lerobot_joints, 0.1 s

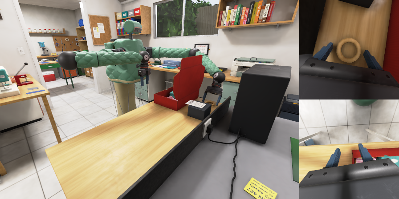R joints 98 67 -95 138 -87 89 62, 521 -271 153, 0 0 -100, -16 99 0, 56. L joints 91 23 -109 68 128 -53 -62, 961 5 19, -1 -55 -84, -100 2 0, 96. Torso joints 575. Base. Camera 1288 -1027 468, -63 67 -39, 73 68 -2
{"right_j1.pos": 97.8, "right_j2.pos": 67.3, "right_j3.pos": -95.4, "right_j4.pos": 138.4, "right_j5.pos": -87.2, "right_j6.pos": 89.0, "right_j7.pos": 62.0, "right_grip.pos": 51, "left_j1.pos": 90.9, "left_j2.pos": 23.4, "left_j3.pos": -108.7, "left_j4.pos": 68.3, "left_j5.pos": 127.8, "left_j6.pos": -53.1, "left_j7.pos": -61.7, "left_grip.pos": 87, "t1.pos": 575.2, "forward.pos": 0.0, "left.pos": 0.0, "turn_left.pos": 0.0}

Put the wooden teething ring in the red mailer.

{"right_j1.pos": 97.8, "right_j2.pos": 67.3, "right_j3.pos": -95.4, "right_j4.pos": 138.4, "right_j5.pos": -87.2, "right_j6.pos": 89.0, "right_j7.pos": 62.0, "right_grip.pos": 51, "left_j1.pos": 90.8, "left_j2.pos": 23.4, "left_j3.pos": -108.8, "left_j4.pos": 68.3, "left_j5.pos": 127.5, "left_j6.pos": -52.8, "left_j7.pos": -61.6, "left_grip.pos": 87, "t1.pos": 575.2, "forward.pos": 0.0, "left.pos": -0.1, "turn_left.pos": 0.0}
